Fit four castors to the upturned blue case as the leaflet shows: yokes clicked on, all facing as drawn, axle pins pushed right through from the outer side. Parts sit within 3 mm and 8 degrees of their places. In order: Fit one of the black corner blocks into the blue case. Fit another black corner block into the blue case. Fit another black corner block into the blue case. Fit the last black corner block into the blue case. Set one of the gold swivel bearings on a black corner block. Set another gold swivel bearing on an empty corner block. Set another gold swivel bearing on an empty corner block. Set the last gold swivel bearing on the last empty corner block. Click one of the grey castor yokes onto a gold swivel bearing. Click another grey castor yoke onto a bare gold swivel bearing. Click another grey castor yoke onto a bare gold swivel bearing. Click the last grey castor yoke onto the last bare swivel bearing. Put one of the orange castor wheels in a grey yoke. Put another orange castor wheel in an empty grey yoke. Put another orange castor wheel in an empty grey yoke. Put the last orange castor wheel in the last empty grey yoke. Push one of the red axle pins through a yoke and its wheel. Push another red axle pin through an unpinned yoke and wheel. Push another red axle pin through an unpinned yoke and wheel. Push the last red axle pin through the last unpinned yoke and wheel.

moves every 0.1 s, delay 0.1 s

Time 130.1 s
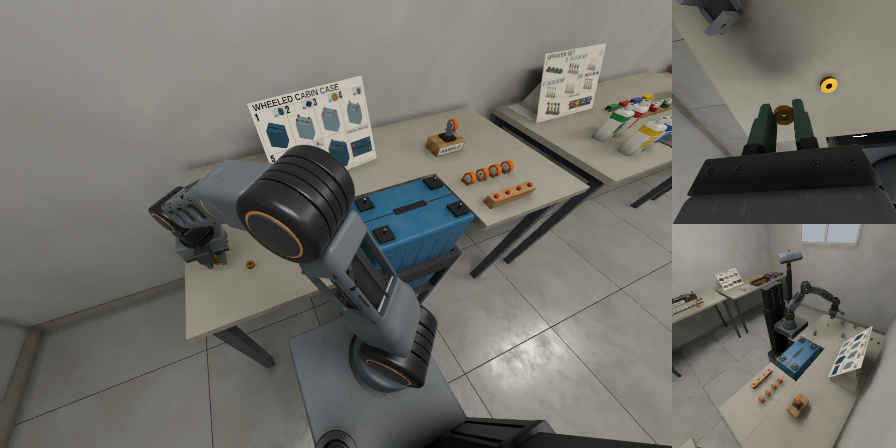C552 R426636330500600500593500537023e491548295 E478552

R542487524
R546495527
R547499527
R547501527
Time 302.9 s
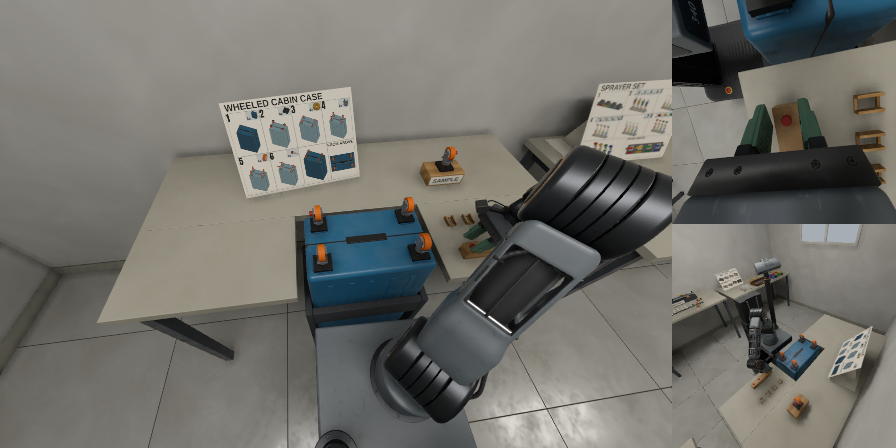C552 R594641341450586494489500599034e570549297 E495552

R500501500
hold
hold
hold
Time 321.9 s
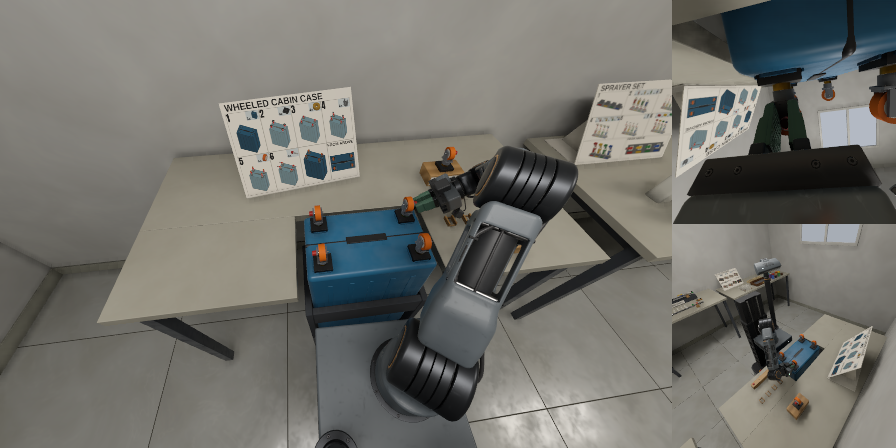C552 R561633372414550489513501401013e568562317 E495552

hold
R499500500499500500518
R500500500
hold
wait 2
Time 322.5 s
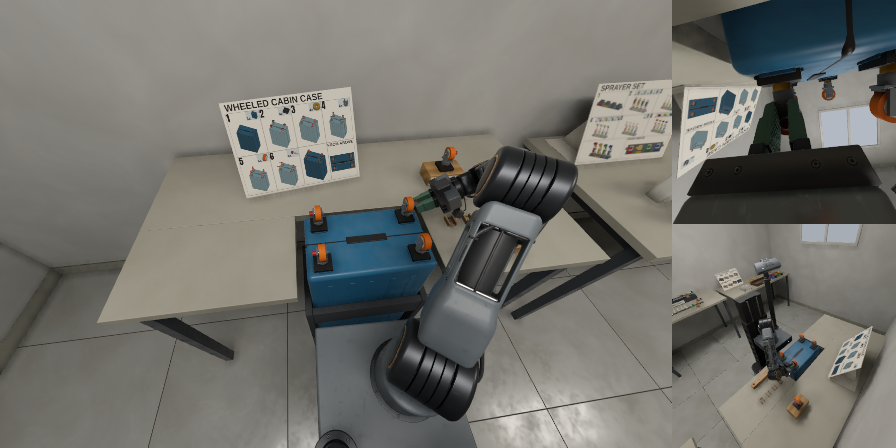C552 R561633372414550489512500401018e568562317 E495552

hold
hold
hold
hold
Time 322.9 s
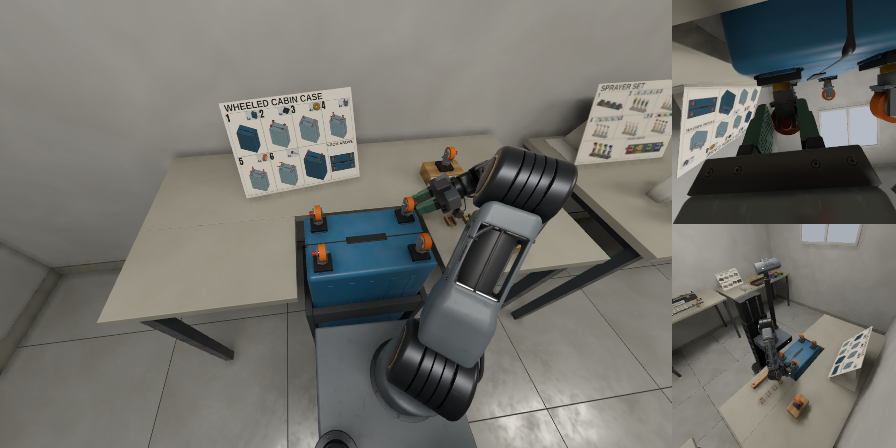C552 R561633372414550489512500401031e568562317 E495552

hold
hold
hold
hold
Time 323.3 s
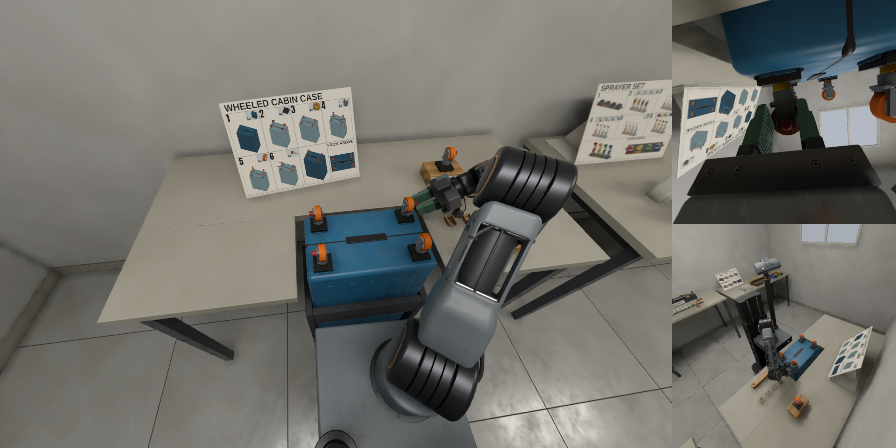C552 R561633372414550489512500401031e568562317 E495552

R504496500
R510493501501500500503
R516492500501500498500
R520492498501500494500
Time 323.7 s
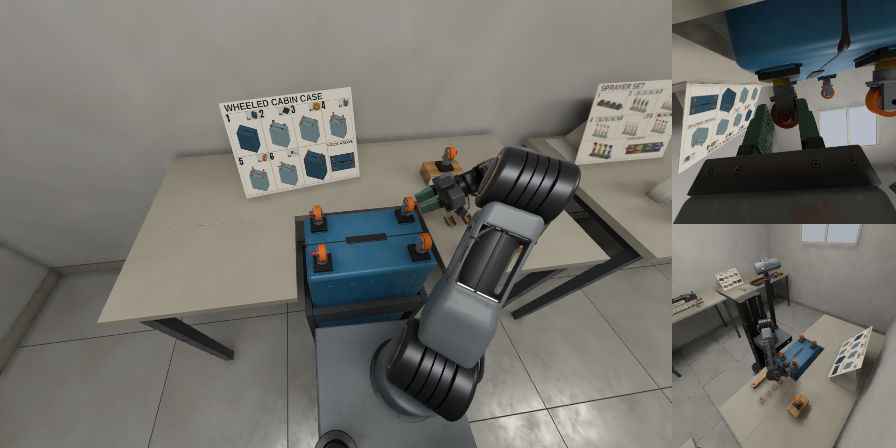C552 R564631372414550489512500401031e569562316 E495552

R527494494501500488500
R534498490502500482500
R538501488503500477500
R539502487503500475500
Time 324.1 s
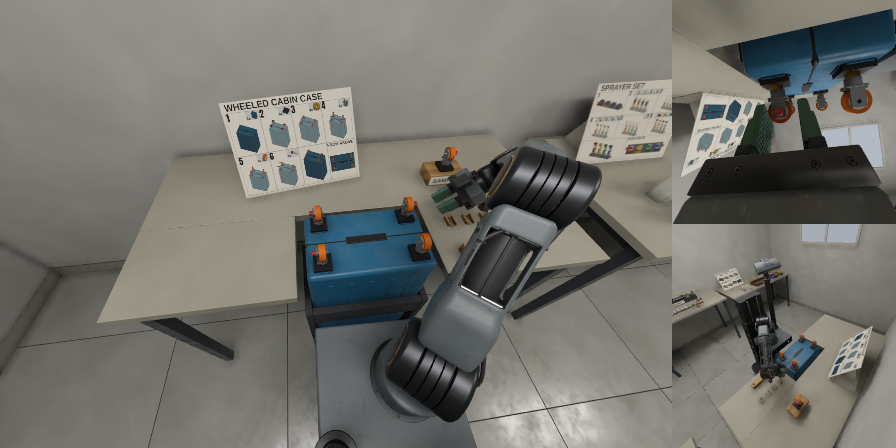C552 R577630369427567491512500401034e570559312 E495552

R539502486503500475500
R539503486503500474500
R539502486503500474500
R539502486503500474500
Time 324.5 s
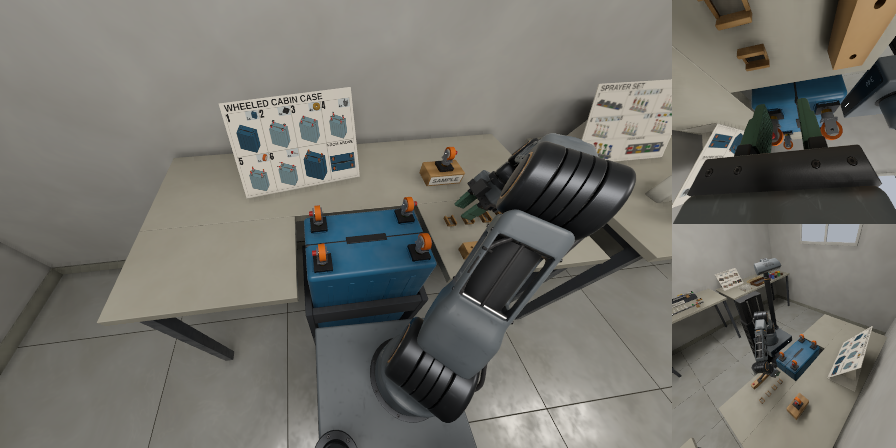C552 R594631362457590495512500401034e568553305 E495552

R540502485503500474500
R540501485503500474500
R540500486503500474500
R540500486503500475500
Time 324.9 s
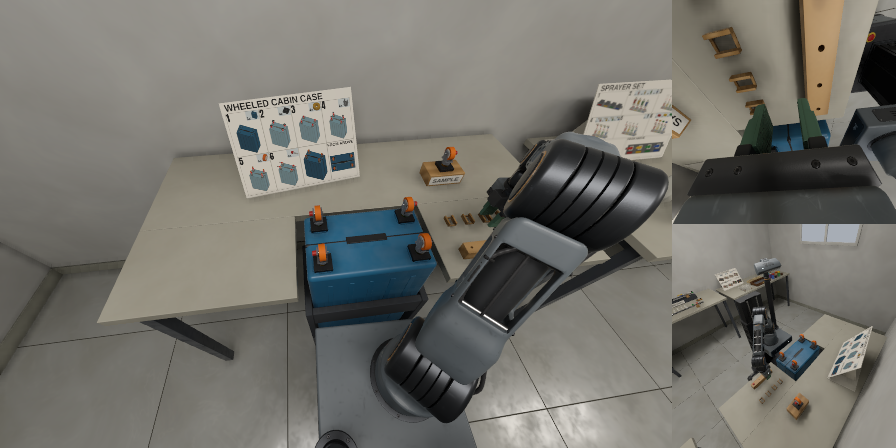C552 R612631356495600499512500401034e565548298 E495552

R539501486503500475500
R539501486503500474500
R536501487503500476500
R530503489503500480500
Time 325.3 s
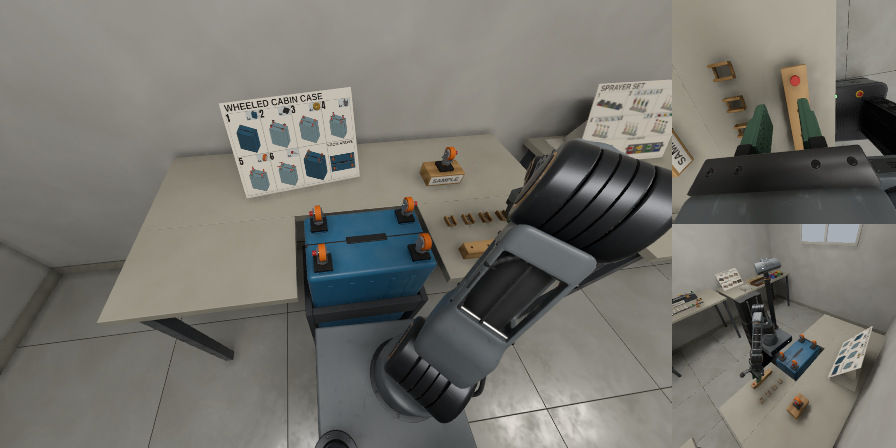C552 R629631350532595504512500401034e563545293 E495552

R521504492502500485500
R512504495501500491500
R505503498
R501502500500500499500
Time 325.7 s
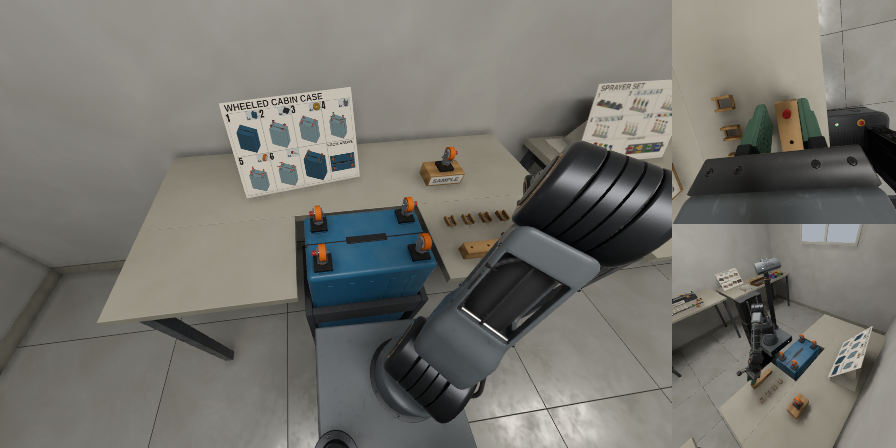C552 R637633346549587506512500401034e563545292 E495552

hold
hold
hold
R501503500
R501508501
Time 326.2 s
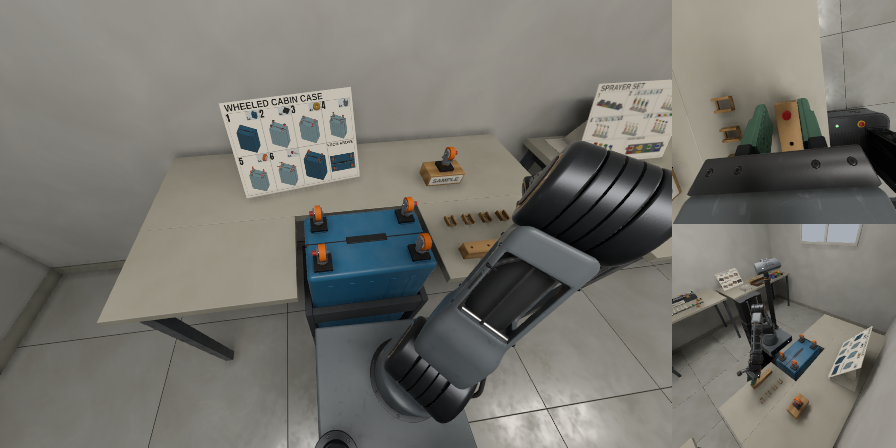C552 R637633347550587506512500401034e563545292 E495552

R501514501
R501518501500500500466
R501515501
R500510500
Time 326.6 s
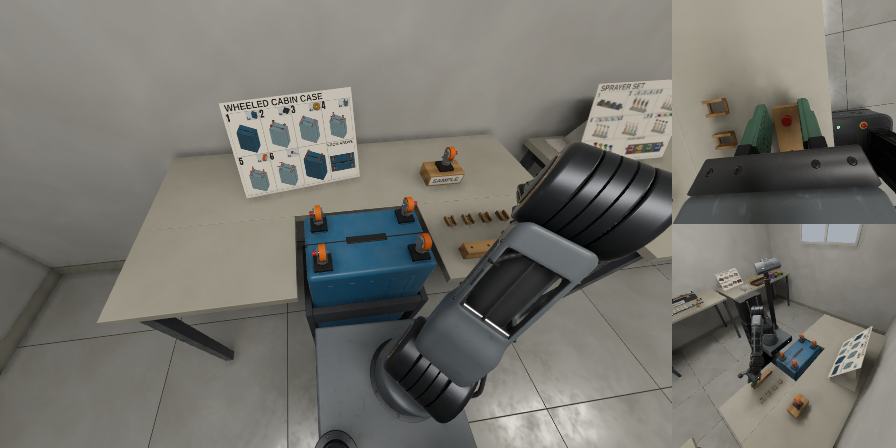C552 R638640347550587506512500401034e566546294 E495552

R499505500
hold
R500500500
hold
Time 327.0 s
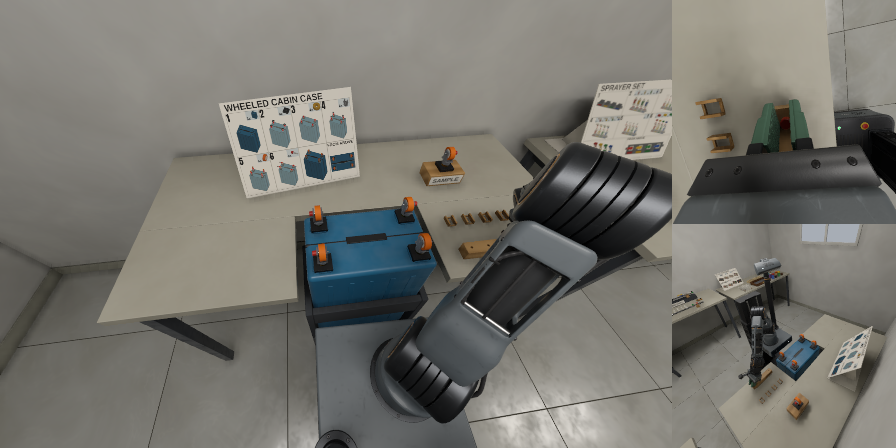C552 R638642347550587506512500401014e567547296 E495552

hold
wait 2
R500493500
R500486500
R500479500
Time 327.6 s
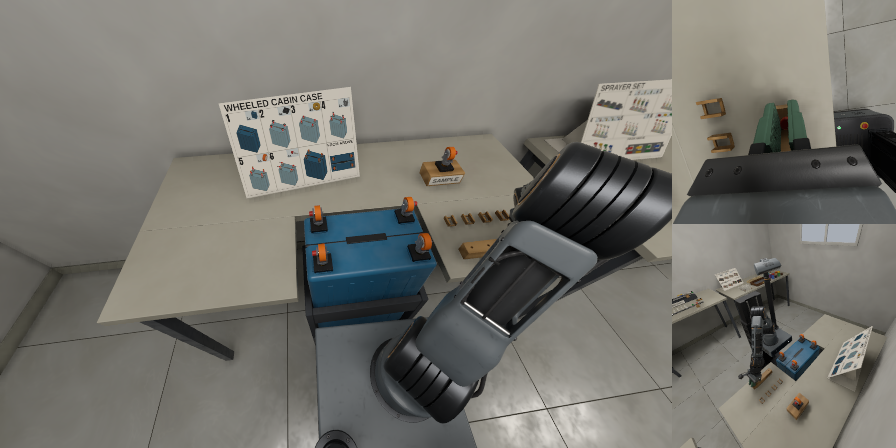C552 R638641347550587506512500401013e566547295 E495552

R499475500500500501500
R493480499499500506500
R485488498498500512500
R477493498498501519500
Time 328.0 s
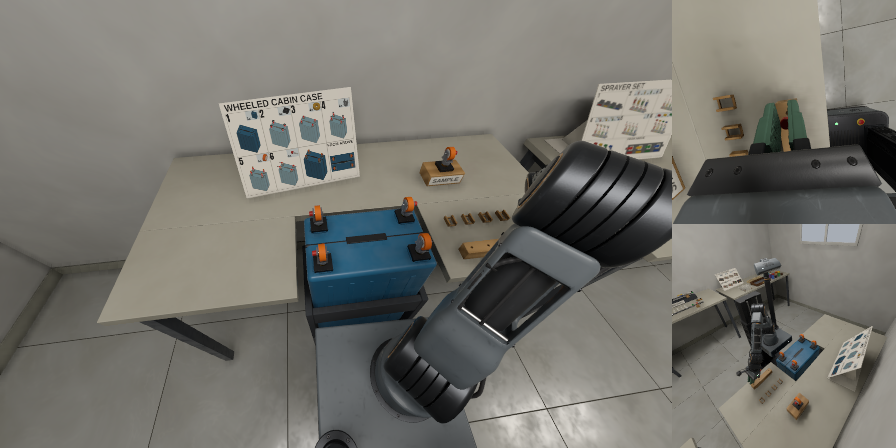C552 R637631347546589505512500401013e563544292 E495552

R470496496497500524500
R467499496497500527500
R466500497497500528500
R466500497496500527500
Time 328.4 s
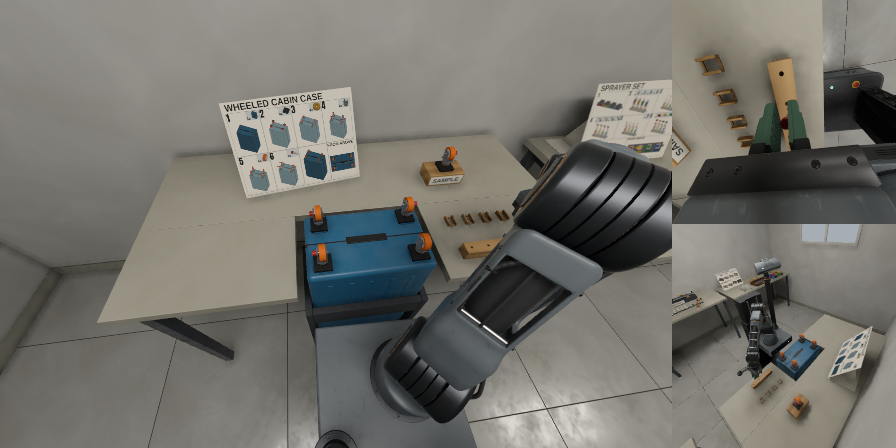C552 R624629345515599502511500401013e563544290 E495552

R466500496496500527500
R465500496497500528500
R466500496497500528500
R466500496496500527500
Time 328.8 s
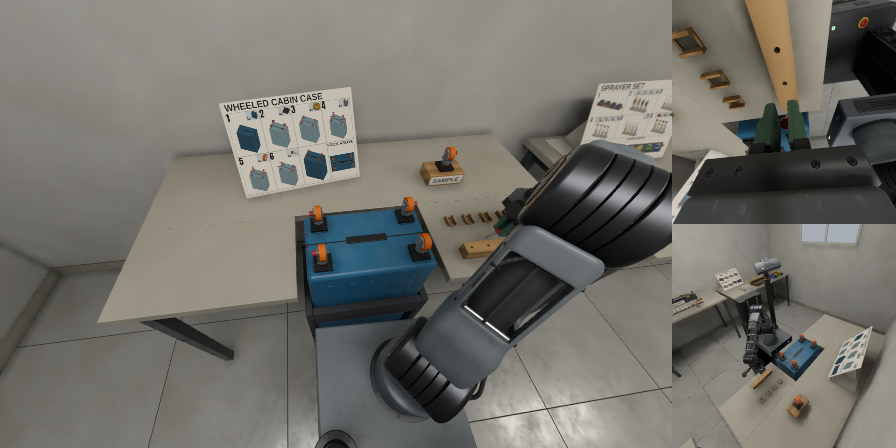C552 R609629344474596497512500401013e566546293 E495552

R466501496496500527500
R467501495496500528500
R468502495496500528500
R469504496497500526500
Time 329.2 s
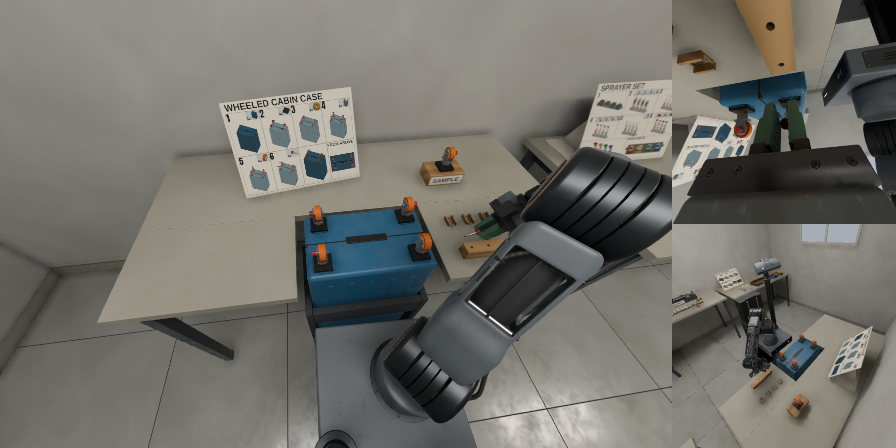C552 R594629342438578493512500401013e571549296 E495552

R472506496497500523500
R481508497497501516500
R490509499498501509500
R496506499500500504500
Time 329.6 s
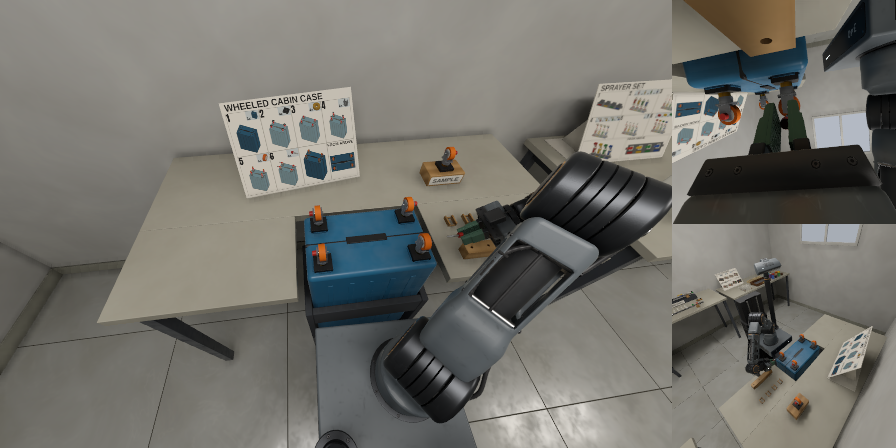C552 R582631341415552490511500401013e576555301 E495552

hold
hold
hold
hold
R496500500
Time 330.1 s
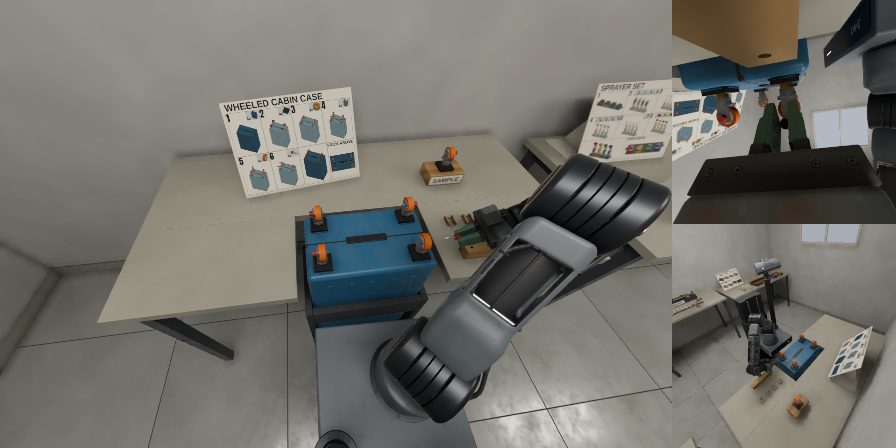C552 R582632341414550490511500401013e576555301 E495552

R493501500
R489501499500499500500
R486500498
R486499498500499501500
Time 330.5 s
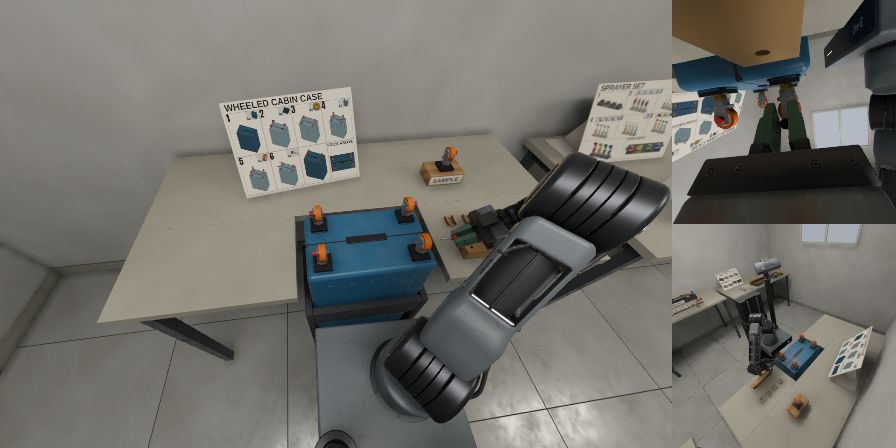C552 R579633341414550490512500401013e575554301 E495552

R488500498
R492502499
R494502499
R495501500
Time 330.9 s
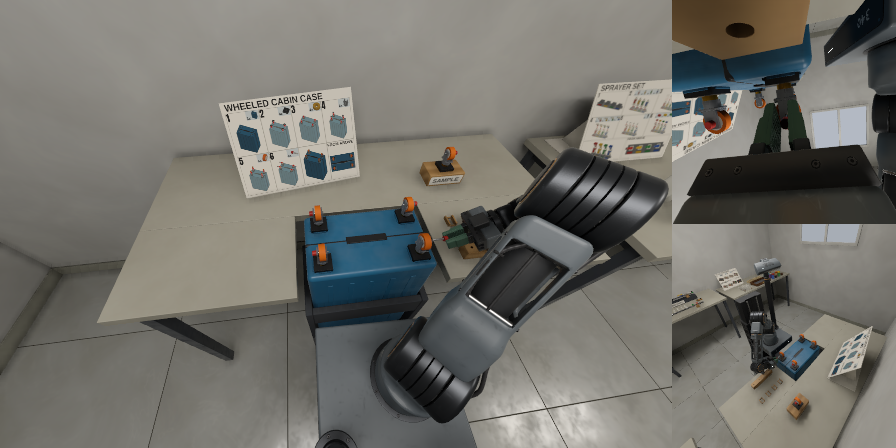C552 R574633340414549489513500401013e572552301 E495552

R495501500
R496501499
R496500499
R496500499
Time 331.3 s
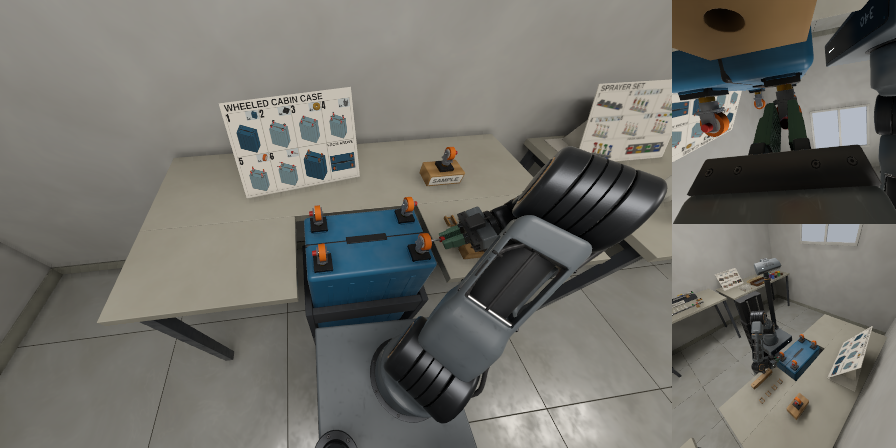C552 R572634340414549489513500401013e572552300 E495552

R495500499
hold
hold
hold
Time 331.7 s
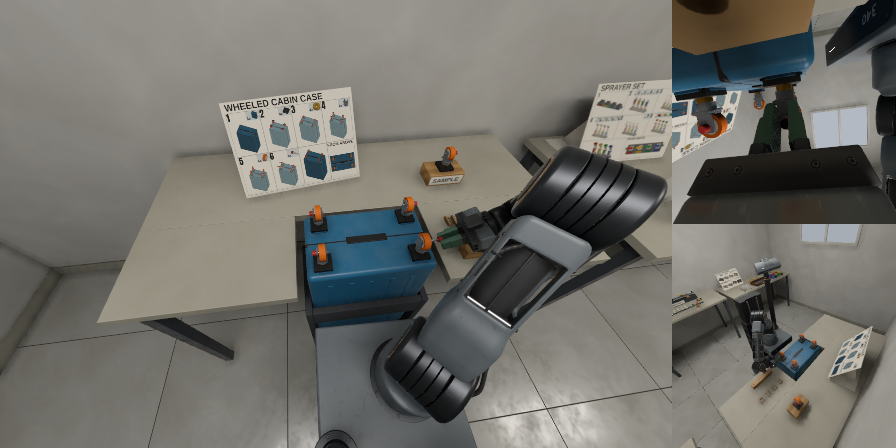C552 R570633340414549489513500401013e571551300 E495552

R496500499
R493500499
R490500498
R489500498
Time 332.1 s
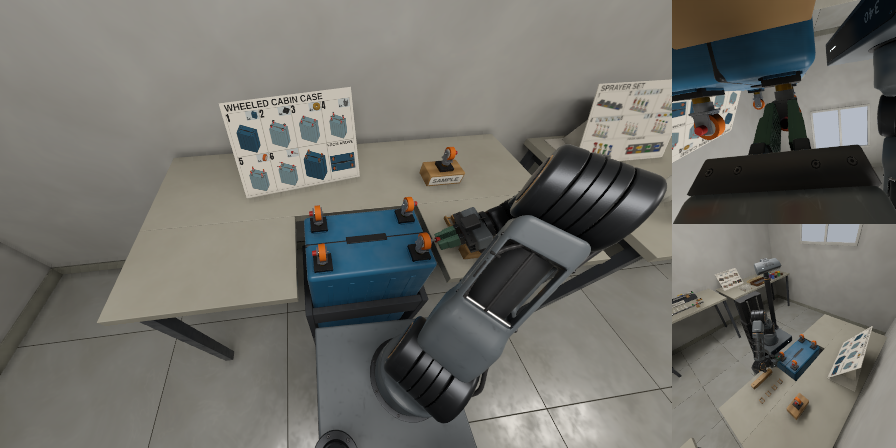C552 R568634339414549489513500401013e570551300 E495552

R490499498
R492500498
R495500499
R498500499
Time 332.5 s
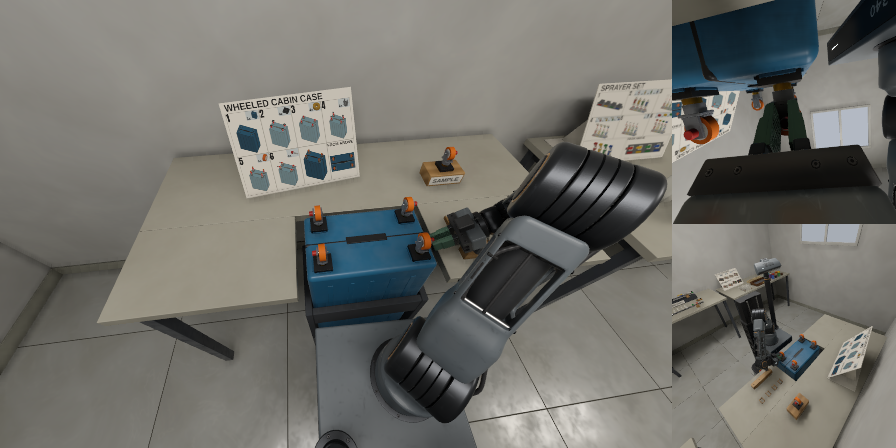C552 R565633339414549489513501401013e568550299 E495552

hold
hold
R499500499499500500518
R500500500
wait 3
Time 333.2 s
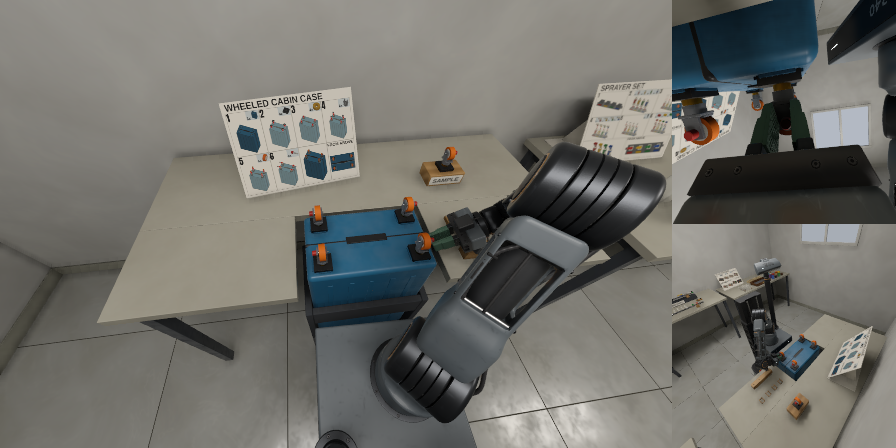C552 R565633339414549489513500401022e568550299 E495552

hold
hold
hold
R501495500
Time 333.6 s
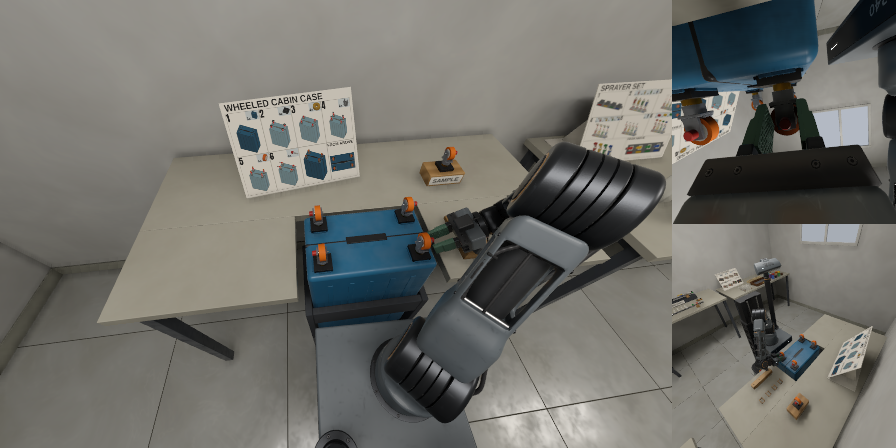C552 R565633339414549489513500401031e568550299 E495552

R503488500500500500519
R505478501
R507470501501500499500
R510464501501500497500
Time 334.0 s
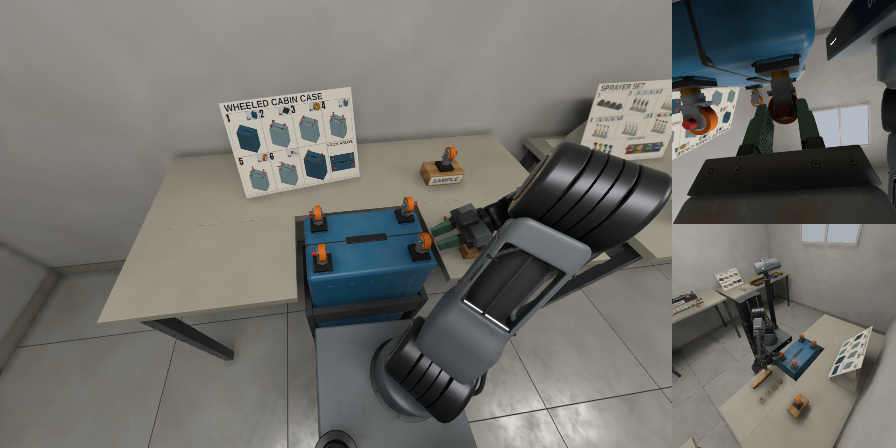C552 R566628339414549489513500401031e566548297 E495552

R512462502501499495500
R514464503501499489500
R516467503502500484500
R516476502503500481500
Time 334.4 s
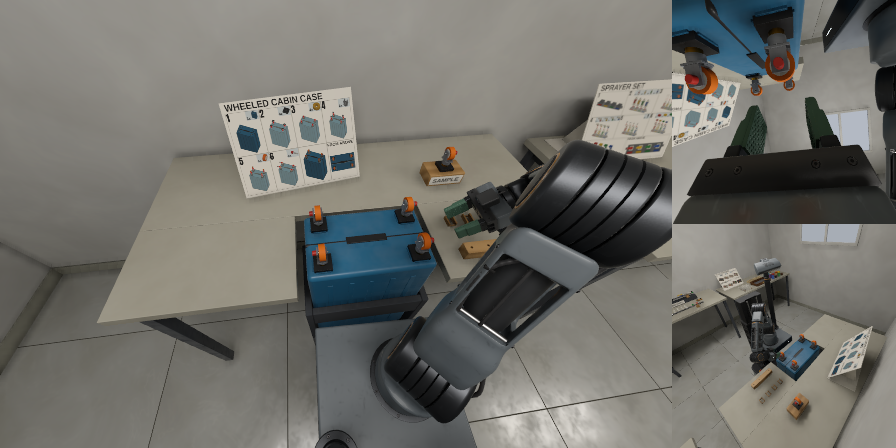C552 R571612340419558489513500401050e561543290 E495552

R515488502503500480500
R511495502502500485500
R507498502501500490500
R503501501501500495500
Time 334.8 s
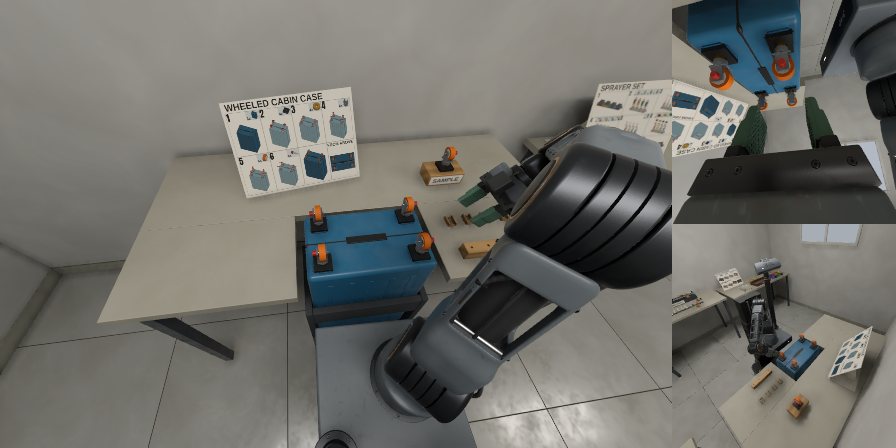C552 R577605340438578492513500401050e555540285 E495552

hold
R500500500
hold
hold
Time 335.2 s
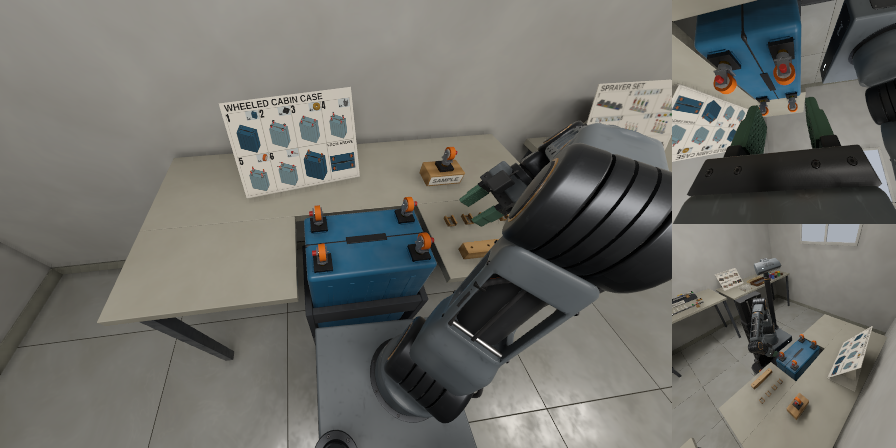C552 R578605341441581492513500401050e554540284 E495552

hold
hold
hold
hold
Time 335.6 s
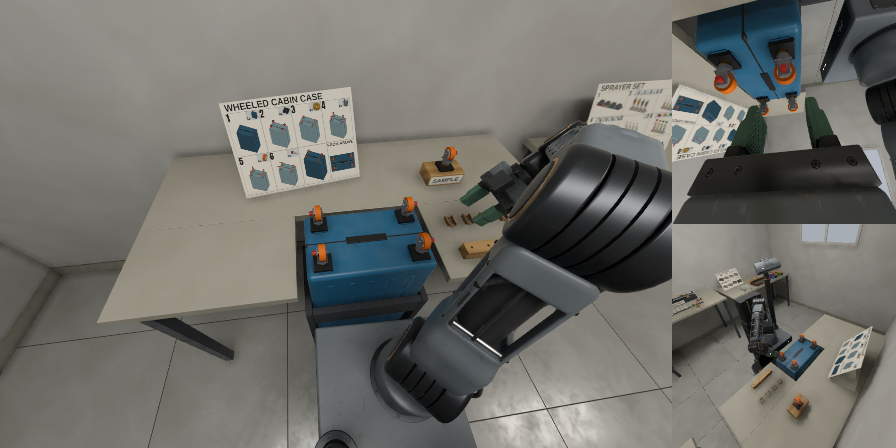C552 R578605341441581492513500401050e554540284 E495552

hold
hold
hold
hold
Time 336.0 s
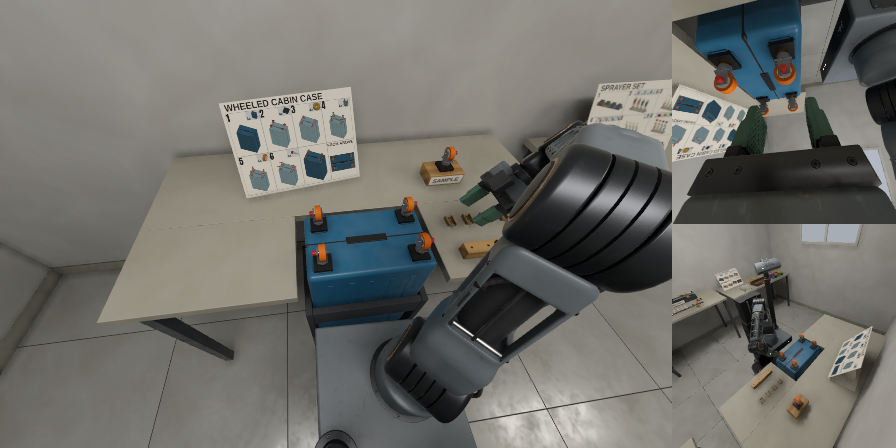C552 R578605341441581492513500401050e554540284 E495552

done
